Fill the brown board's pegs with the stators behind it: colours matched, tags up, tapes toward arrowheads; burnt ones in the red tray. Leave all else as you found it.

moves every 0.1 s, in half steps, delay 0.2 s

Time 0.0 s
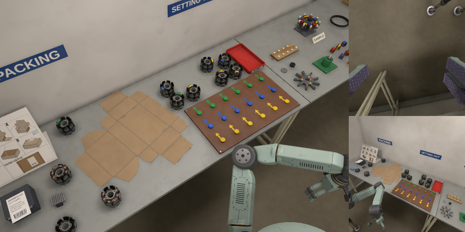C555 R652766346500600500405500470120e573740371

hold
R500494500
R500482500e500482500
R500464500e500464500
R501452499e500454500
R500448500e501452499
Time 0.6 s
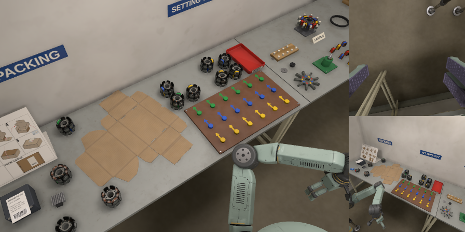C555 R652763346500600500405500470120e573738371

R500452500e501454499
R500458500e500458500
R500466500e499462501
R500480500e497472503
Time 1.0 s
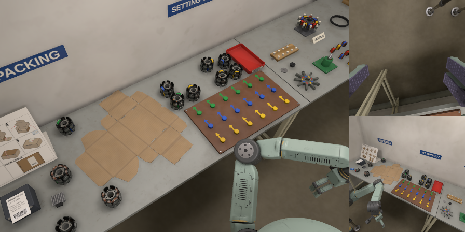C555 R652752346500600500405500470120e573726371

hold
hold
hold
hold
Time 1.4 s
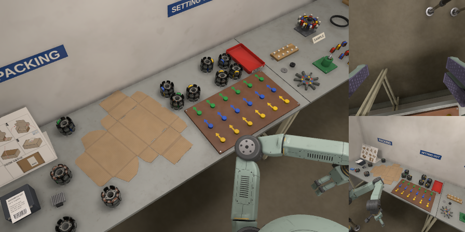C555 R652749346500600500405500470120e573722371

hold
B502499501
B509497504
B519495509
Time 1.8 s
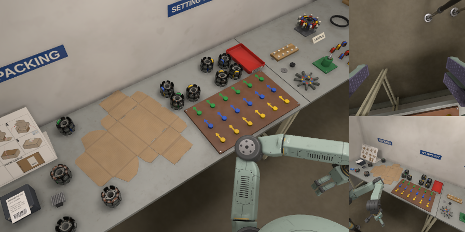C555 R652749346500600500405500470120e573722371

B530492514
B540490518
B547488521
B554486524
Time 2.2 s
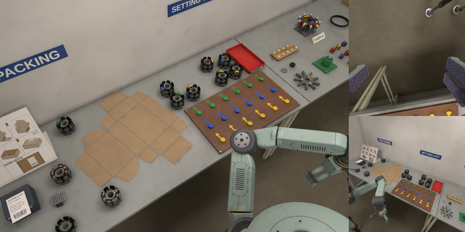C555 R647749361500600500406500466120e567722383

B558484526
B563483529
B565484530
B566484530
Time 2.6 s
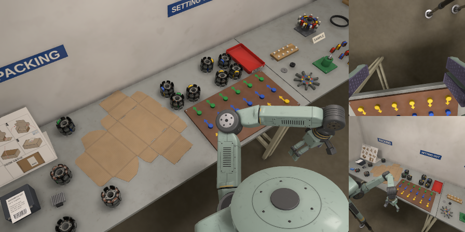C555 R636749392500600500409500459120e553722408

B564484529
B560484527
B556485525
B549487522
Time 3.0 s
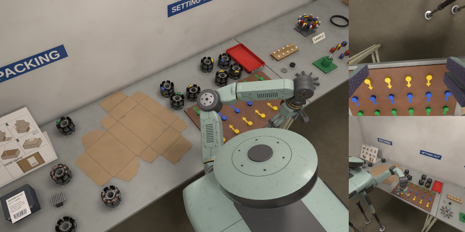C555 R619749425500600500413500451120e536722434

B542489519
B534491516
B525493512
B515496507
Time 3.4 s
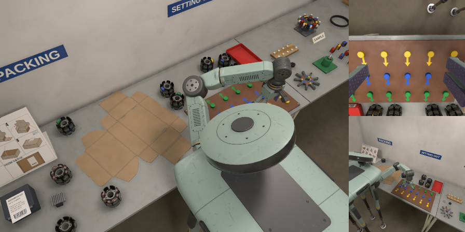C555 R607749445500600500416500446120e525722447

hold
hold
hold
hold
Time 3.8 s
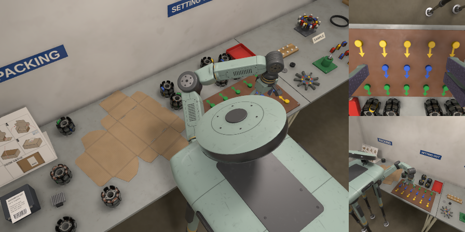C555 R603749451500600500417500445120e520722453

hold
hold
R483498506500500500473e479486490
R461496515e453476482
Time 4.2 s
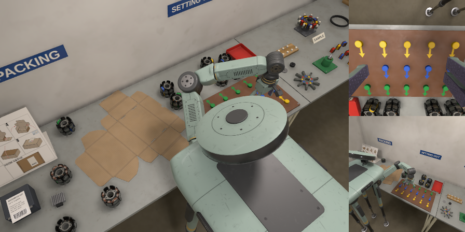C555 R603749451500600500417500445120e520722453

R430492526e426476473
R403490537e405480463
R386490543e399498460
R382490544e403498453
